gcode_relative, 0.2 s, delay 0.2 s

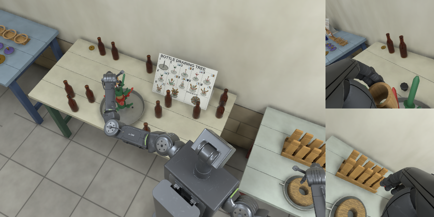R 439 -329 436, 0 0 -100, 100 0 0, 81, tips 13 -10 103, 18 89 104, 3 90 105, -11 90 102, -24 88 86. L 243 815 330, 40 -3 -92, -8 -100 0, 30, tips 13 -17 104, 20 -59 105, 5 -61 105, -9 -35 47, -18 -35 43. Base. Camera -347 -184 1727, 38 38 -84, 69 -72 -1

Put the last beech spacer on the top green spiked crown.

T2 G91 G1 X0.5 Y-0.6 Z-4.7 A0.1 B1.7 C0.0 S15.4
